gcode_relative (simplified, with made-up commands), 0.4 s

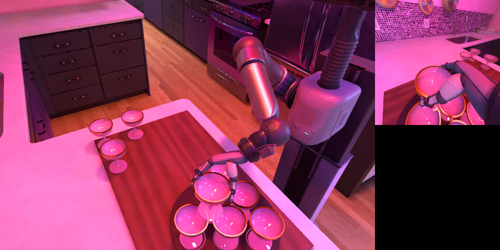R 598 50 1118, 62 34 -71, 47 -88 0, 77, tips 12 -5 104, 17 90 103, 3 80 105, -10 80 102. Base. Camera 869 309 1623, -47 -62 -63, -80 60 0

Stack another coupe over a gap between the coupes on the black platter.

G91 G1 X0.3 Y-0.1 Z-0.2 A0.0 B0.0 C0.0 S80.6
M100 (thumb) 1.2 -18.1 -1.1
M100 (index) 2.2 22.1 -5.7
M100 (middle) -1.8 16.7 1.3
M100 (ring) 0.0 3.7 0.0
